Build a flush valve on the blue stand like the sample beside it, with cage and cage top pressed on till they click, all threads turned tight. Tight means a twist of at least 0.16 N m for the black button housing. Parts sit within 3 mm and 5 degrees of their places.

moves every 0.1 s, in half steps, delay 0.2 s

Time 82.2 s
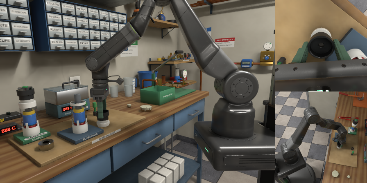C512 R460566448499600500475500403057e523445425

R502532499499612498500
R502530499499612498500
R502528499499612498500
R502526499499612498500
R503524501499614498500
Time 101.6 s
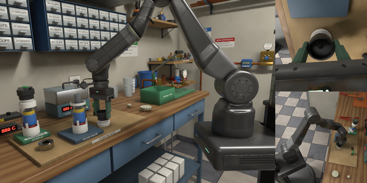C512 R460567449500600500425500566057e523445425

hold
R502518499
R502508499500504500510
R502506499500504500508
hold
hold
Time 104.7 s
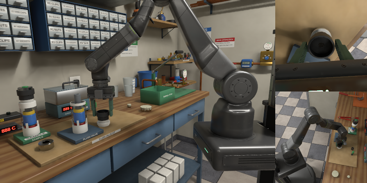C512 R460566448501600500599499510065e524444425

R500498500501390502500
R502496499500398500500
R502496499500436500500
R502498499500476500500
hold
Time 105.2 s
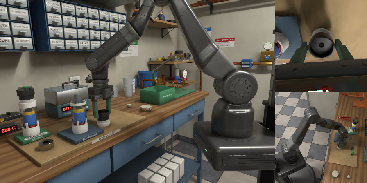C512 R460566449500600500547500588065e524444425

R502500499500502500481
hold
hold
hold
hold
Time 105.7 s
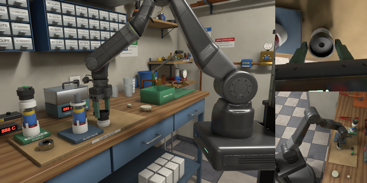C512 R460566449500600500544500590057e524444425

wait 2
R503504501
R503510501500506500500
R503512501500546500500
R502514499500588500500
R504516498500608500500
R504516498500612500500
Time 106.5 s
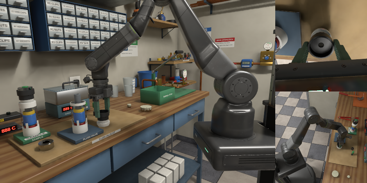C512 R460566449500600500563500578057e523444425

R504518498499612498500
R504518498498612501500
R504518498500614500500
R504518498499614498500
R502518499499612498500
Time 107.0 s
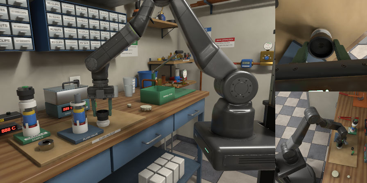C512 R460567449499600500599501486057e523445425

R502520499499612498500
R504522498499614498500
R505524497499614498500
R506524499499614498500
R504526500499614498500
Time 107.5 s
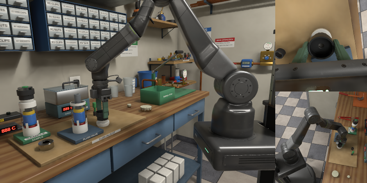C512 R460567449499600500537501407056e523445425

R504528498499612498500
R505528497497612499500
R505530497497614499500
R504530495497614499500
R503530496497614499500
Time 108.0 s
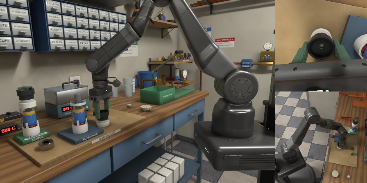C512 R460567449499600501439500421057e523445425

R503530496499614498500
R503528496499614498500
R504528498498614501500
R504528498500614500500
R501528497498606501500
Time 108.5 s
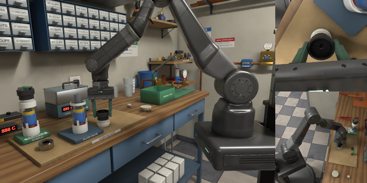C512 R460567449500600500401500513056e522445425

R501528497500568500500
R501528497500528500500
hold
hold
R502516499
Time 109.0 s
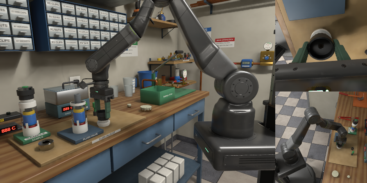C512 R460567449500600500426500567056e522445425

R502506499500502500514
R502504499
hold
hold
hold
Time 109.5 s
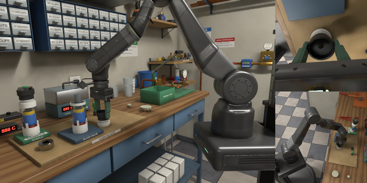C512 R460567449500600500426500568060e523445425

hold
R502498499500494500500
R502498499500460500500
R502500499500422500500
R502500499500406500500
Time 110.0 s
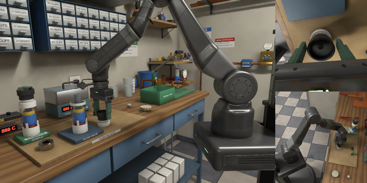C512 R460568449500600500423500563070e523445425

R502500499500402500500
R502498499500402500500
R503498501500402500500
R503500501500402500500
R502500499500404500500
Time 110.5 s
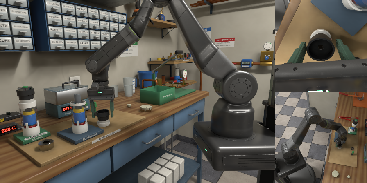C512 R460568449500600500404500471070e523445425

R502500499500404500500
R502498499500402500500
R502498499500402500500
R502498499500402500500
R502500499500402500500
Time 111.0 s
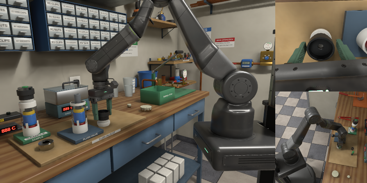C512 R460568449500600500466500406070e523445425

R502500499500404500500
R503500501500404500500
R503494501500402500500
R502472499500402500500
R500448500500402500500
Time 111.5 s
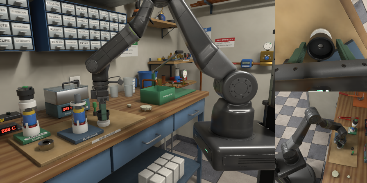C512 R460568449500600500546500411070e523445425

R496432509504402503500
R490432524507404505473
R480452547514404509500
R465476571520402512500
R457494589526402515500
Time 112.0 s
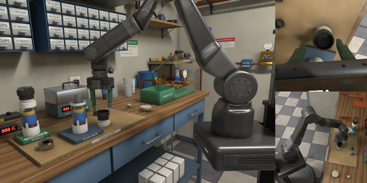C512 R458553452497600503599504484070e530440426

R453504598534404516500
R454506600539406513500
R454506593540414510500
R465504574531446511500
R477502553517480511500
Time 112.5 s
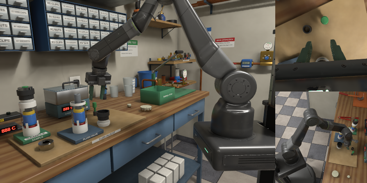C512 R444553480473594521567503574043e527443434

R487500527
R498500508504502503500
hold
R503498496501500502500
hold
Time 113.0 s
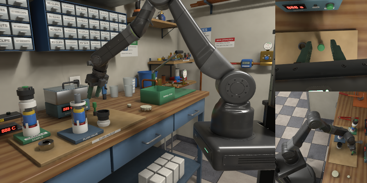C512 R441554487467591526560500580043e525445437

hold
R503516496
R505532493
R505536493
R504528495
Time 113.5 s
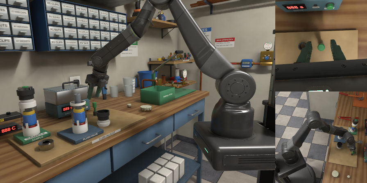C512 R441556487466590526560500580043e524446437

R504516498
hold
hold
R502498499500500500473
hold
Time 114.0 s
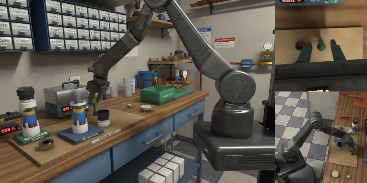C512 R441561486466590526560500580043e522447437

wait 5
R502498499500500500496
hold
hold
R502472499
R503446496
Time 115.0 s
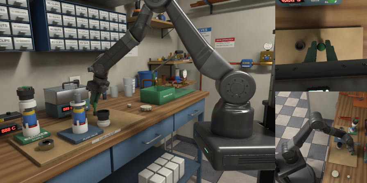C512 R441561486466591526560500580019e522448437

R509434484500498500500
R517436468500494500500
R526436447500492500500
R534440427500488500500
R540456415500486500500
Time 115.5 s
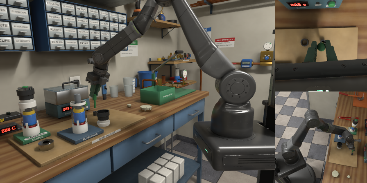C512 R444547482465590525558500582019e533439432

R544476408500486500500
R544498408500486500500
R542514414499488498500
R534518432497490499500
R525514453498492501500
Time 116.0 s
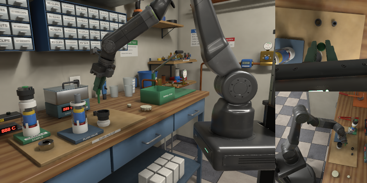C512 R455540458462590521547499588019e546431422

R514508475
hold
hold
hold
R501514502
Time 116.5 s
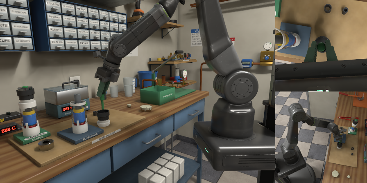C512 R459543449461590518543500590019e548430420

R501528502
R501528502
R503522501
R502520499
R502522499
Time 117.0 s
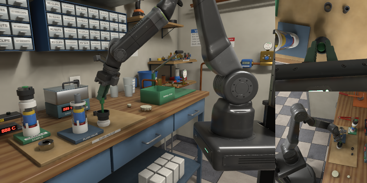C512 R459548450462591518543500590019e544432420

R502534499
R503542501
R503536501
R502522499500500500513
R502510499
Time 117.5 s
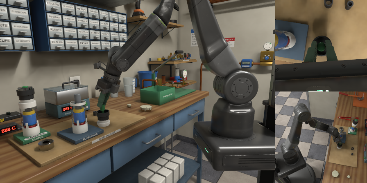C512 R459557450462591518543500590019e538435421

hold
hold
hold
hold
R520480491
R537464480
